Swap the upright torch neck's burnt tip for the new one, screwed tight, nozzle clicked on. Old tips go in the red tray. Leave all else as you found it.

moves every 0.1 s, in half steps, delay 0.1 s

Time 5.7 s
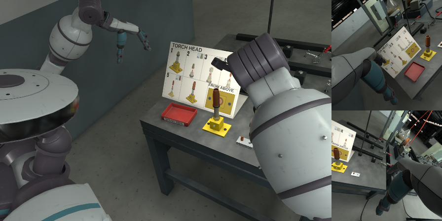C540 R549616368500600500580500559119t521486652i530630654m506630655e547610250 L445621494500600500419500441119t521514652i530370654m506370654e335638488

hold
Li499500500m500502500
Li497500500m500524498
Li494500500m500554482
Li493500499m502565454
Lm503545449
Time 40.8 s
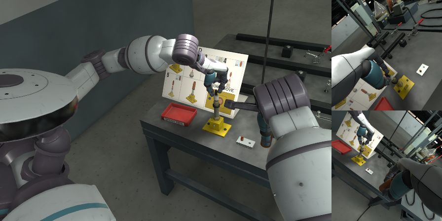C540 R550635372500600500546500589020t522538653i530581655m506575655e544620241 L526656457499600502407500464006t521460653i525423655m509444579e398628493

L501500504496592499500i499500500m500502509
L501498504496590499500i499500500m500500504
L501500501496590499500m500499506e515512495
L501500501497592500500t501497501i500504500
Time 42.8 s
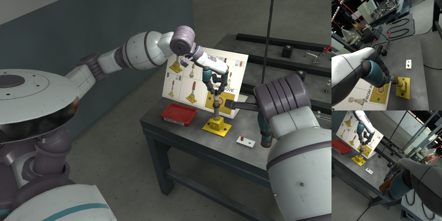C540 R550635372500600500546500589020t522538653i530581655m506575655e544620241 L527656458500600499401500488000t520454653i524430655m509446581e396630493

L497500497501396501500t504483494m500499498e559486488
L500500497501390501500
Rt503511497 L500500497501384501500e603488469
L500500494503392503500t503490497i502510497e604486464
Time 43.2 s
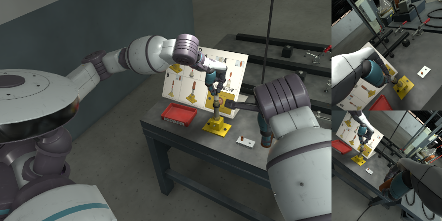C540 R550636372500600500546500589020t522538653i530581655m506575655e544621241 L526656457501600498433499426000t521454653i524430655m509445579e410629490

L500500494504420501500t500498500i500502500m500500501e583476469
L500500497504456504500t500501500i500499500
L500500500503500503500
L500500500501540501500t501501499i500500499
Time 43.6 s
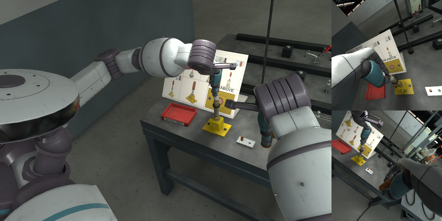C540 R550636372500600500546500589020t523538653i530581655m506575655e544620241 L526655457501600500474500403000t520455653i524428655m509445580e420626486

L499500501500580500500t501501500i500500499e424498530
L497500503500604500500t501504500i500497500
L497498503499614499500e397504531
Rt501511498 L500498503497612497500t500502500
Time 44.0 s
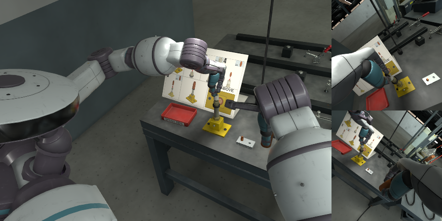C540 R550635372500600500546500589020t523538653i530581655m506575655e544621241 L526656457499600501427500432002t521458653i524425655m509445580e404626492

L501498504497604497500
L500500503497596497500t500501500m500502504
L501498504497592497500m500501504e473510505
L501500504496592499500t500502501i499499500m500503506
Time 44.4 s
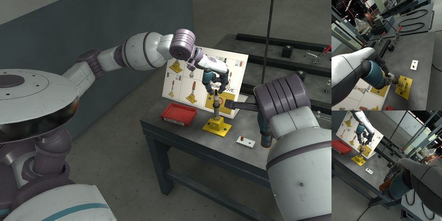C540 R550636372500600500546500589020t522538653i530581655m506575655e544621241 L526656457499600502400499496004t521459653i524424655m509446582e395628494

L503498503496590499500t501501501i500501500m499499510
L503500500497592500500t500496500i500504500
L503498500497594500500t500494500i500505500e562536479
L503500500497590500500i500505500e580556469
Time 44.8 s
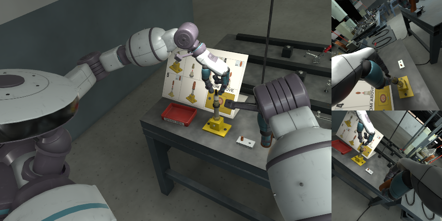C540 R550635372500600500546500589020t522538653i530581655m506575655e544620241 L527656458500600501417499555002t521458653i524426655m508446592e401632492

L503502500497574500500t500496500i500501500e579550468
L500502500499552501500t500499499i500503499
L500498500500526503500t501492497i501509497m500501498
Lt502485495i503516495m501501496
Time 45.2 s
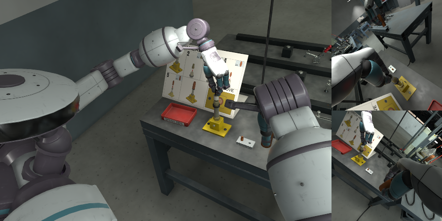C540 R550636372500600500546500589020t522538653i530581655m506575655e544620241 L527656458501600500450501586000t521456653i524428655m508445593e412639487

Lt502482494i503519493
Lm500500496
Lm500500496
L499498501500484500500m500500496
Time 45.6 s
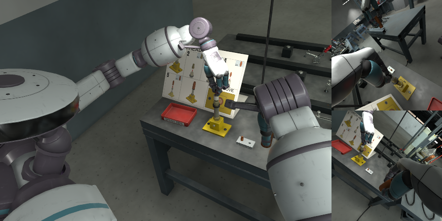C540 R550636372500600500546500589020t522538653i530581655m506575655e544620241 L527656457500600500451500587000t521454653i524430655m509446588e413639487

L499498501500462500500m500500496
L497498500500434500500
L496498501500414500500t503482494m500500496
L496498501500404500500
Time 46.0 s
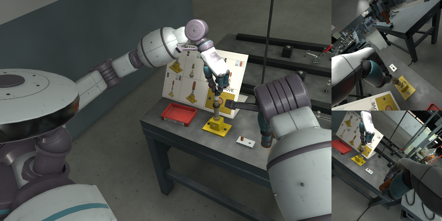C540 R550636372500600500546500589020t522538653i530581655m506575655e544620241 L527656458499600500426500568000t520454653i524430655m509446583e404639490

L497498500501402499500m500499497
L496498499501402499500e466498509
L496498499501402499500
L499500499501404499500
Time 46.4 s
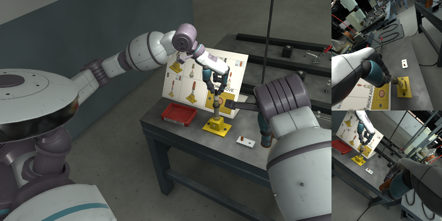C540 R550636372500600500546500589020t522538653i530581655m506575655e544621241 L527656458499600500400499507000t520453653i524429655m509445580e398638492

L497500497501400499500
Rt500511497 L497500497501394499500
L499500496501386501500e583490477
L499500496503382503500
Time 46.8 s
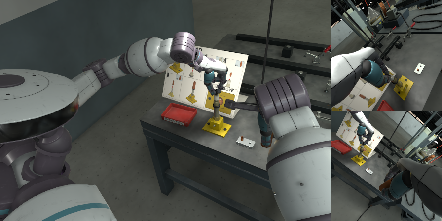C540 R550636372500600500546500589020t521538653i530581655m506575655e544620241 L526656457501600499419500441000t520453653i524429655m509445580e407638489

L501500496503390503500t503490497i502511496e604480464
L503500494503418503500t500498500i500502500e575450478
L501498496503456503500t500501500i500499500e534418497
L499498499503500503500e496428510
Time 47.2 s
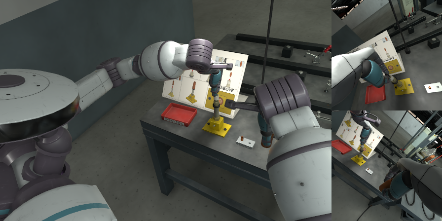C540 R550636372500600500546500589020t521538653i530581655m506575655e544620241 L527655457501600499472499404000t519454653i524428655m509445580e421629486

L499500501503540503500t501501499i500500499e455462523
L499500501501582501500t501501500
L499500504500606500500t501504500i500497499e399500536
L497498503499612499500t501505500i499496500
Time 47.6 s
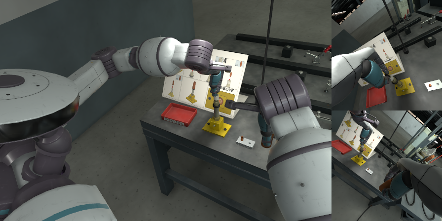C540 R550636371500600500546500589020t521538653i530581655m506575655e544620241 L527656457499600501441500419000t520456653i524427655m509445580e409625491

Rt502511497 L497498503497608497500t500503500
L500498503496602499500t501502500m500501503e432514515
L501500504496596499500m500500505
L503500503497592497500m500500505
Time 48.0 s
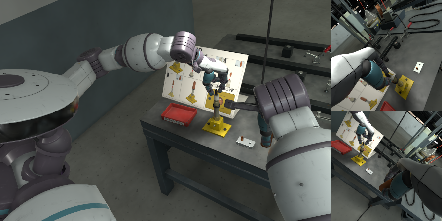C540 R550635372500600500546500589020t521538653i530581655m506575655e544620241 L526655457499600501402499478005t520460653i523423655m509446581e396626494

L501500501497592497500t501501501m500503506
L501500501496590499500m500500509e513516496
L501500501496592499500t500497500i500504500
L503500503497594500500t500495500i501505500
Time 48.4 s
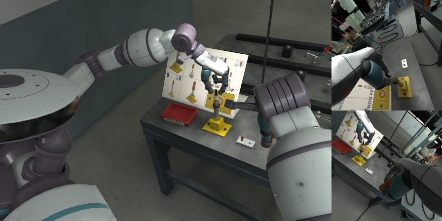C540 R550635372500600500546500589020t521538653i530581655m506575655e544620241 L527655457500600501408500539006t521461653i523423655m509447591e398629493

L503500500497590500500t500495500i501505500
L504500499499572501500t500496500i500501500
L501502499499550501500t500496500i500499500
L500500500499530501500t500499500i500502500
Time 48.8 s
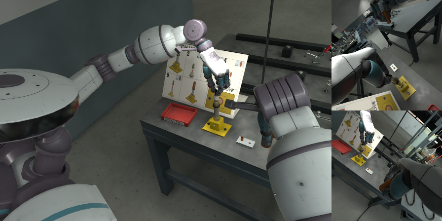C540 R550636372500600500546500589020t521538653i530581655m506575655e544620241 L527655457501600500442500582000t521456653i524427655m509445593e409632490

L499500499499510501500t500492497i501510497m500500498
L500500500501480501500t502486495i503516495m500501496
L500500500501452501500t502482493i503518493
L499498501500428500500m500500496
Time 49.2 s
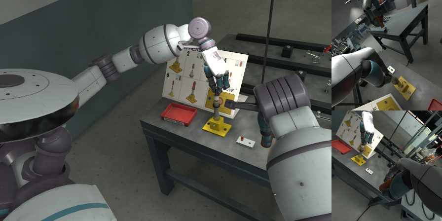C540 R550636372500600500546500589020t521538653i530581655m506575655e544620241 L527656458500600500442500581000t521454653i525430655m509446590e407633490

L497498500500412500500m500500496
L497498500501408499500m500500496
Rt503512497 L497498500500408497500i503517494m500500496e454478514
L497498500500410497500
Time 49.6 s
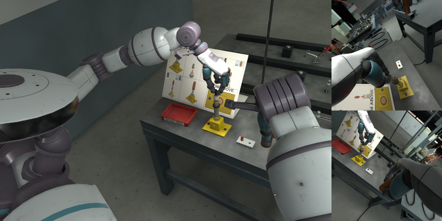C540 R550636372500600500546500589020t521538653i530581655m506575655e544620241 L527656458499600500406499535000t521454652i524430654m509446585e396630493

L497498500501410499500m500500496
L499498499501410499500
L499498496501404499500m500500497e534484494
L499498496501398501500t504483494m500499498
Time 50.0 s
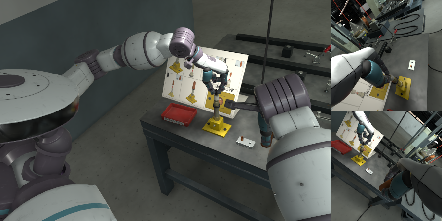C540 R550636372500600500546500589020t522538653i530581655m506575655e544621241 L527656458500600499403500474000t520454652i525430655m509446581e397627493

L500500497501392501500
L500500497503386503500e601488470
L499498496503390503500t503489497i502511496e607484464
L500498494504416504500t500497499i500502499e584476470
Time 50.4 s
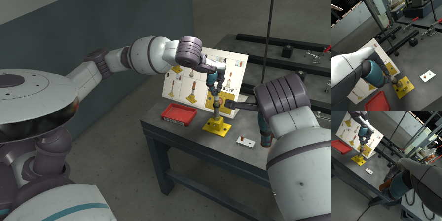C540 R550635372500600500546500589020t522538653i530581655m506575655e544620241 L526655457501600498447499415000t521454652i525430655m509445579e414625489

L501498496504452504500t500501500i500499500
L500498497503496503500
L500500500501536501500t501501500
L499500501501578501500i500500499e428496528
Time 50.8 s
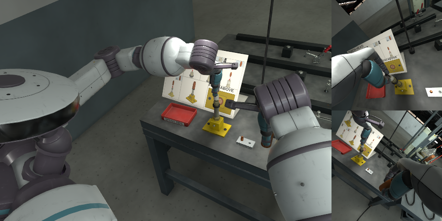C540 R550636371500600500546500589020t522538653i530581655m506575655e544620241 L527655457501600500469500405000t520455653i525427655m509445579e417623488

L497500503500604500500t500503500i499497500
L497500503500612500500t500504500i499497500e397504531
L499500504499608499500t500503500
L500498503497600497500i500499500m500501503
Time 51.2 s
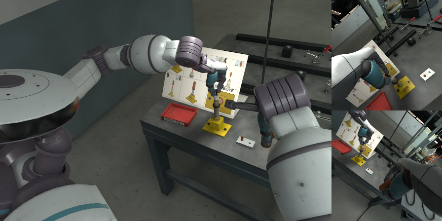C540 R550635372500600500546500589020t522538653i530581655m506575655e544620241 L526655457499600502416500445004t520459653i524424655m509445579e400623493

L500500503496594499500t501501500m500503505
L501500504496590499500i500499500m500501509e473514505
L501500504496590499500m500499506
L501498501496590499500m500500504
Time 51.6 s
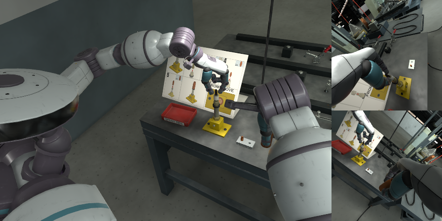C540 R550636372500600500546500589020t522538653i530581655m506575655e544620241 L526656457499600501400499507004t521460653i524423655m509447587e394626494

L503498500497592500500t500498501i500503500m500499505
L503502500497592500500t500497501i500505500
L503502500497592500500t500496500e575548475
L503500500497578500500t500495500i500505500e580556469
